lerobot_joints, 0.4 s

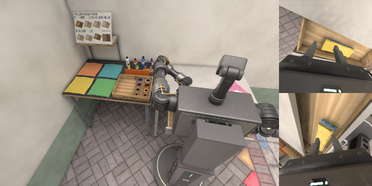R joints 3 76 -74 144 4 -42 -42, 226 -262 802, 35 42 -84, -67 -52 -54, 39. L joints 90 12 -113 135 -67 -22 43, 326 90 863, 3 -14 -99, 25 -96 14, 56. Torso joints 745. Base. Camera -435 239 1855, 64 20 -74, 23 -97 -6
{"right_j1.pos": 3.1, "right_j2.pos": 76.3, "right_j3.pos": -74.4, "right_j4.pos": 143.6, "right_j5.pos": 3.5, "right_j6.pos": -42.0, "right_j7.pos": -42.1, "right_grip.pos": 35, "left_j1.pos": 89.6, "left_j2.pos": 12.1, "left_j3.pos": -112.9, "left_j4.pos": 135.1, "left_j5.pos": -67.4, "left_j6.pos": -21.9, "left_j7.pos": 43.3, "left_grip.pos": 51, "t1.pos": 744.6, "forward.pos": 0.0, "left.pos": 0.0, "turn_left.pos": 0.0}

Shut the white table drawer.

{"right_j1.pos": -33.4, "right_j2.pos": 70.6, "right_j3.pos": -41.2, "right_j4.pos": 143.8, "right_j5.pos": 7.1, "right_j6.pos": -39.2, "right_j7.pos": -48.7, "right_grip.pos": 32, "left_j1.pos": 90.9, "left_j2.pos": 15.8, "left_j3.pos": -112.5, "left_j4.pos": 135.1, "left_j5.pos": -66.9, "left_j6.pos": -20.3, "left_j7.pos": 41.6, "left_grip.pos": 53, "t1.pos": 743.9, "forward.pos": 0.0, "left.pos": 0.0, "turn_left.pos": 0.0}
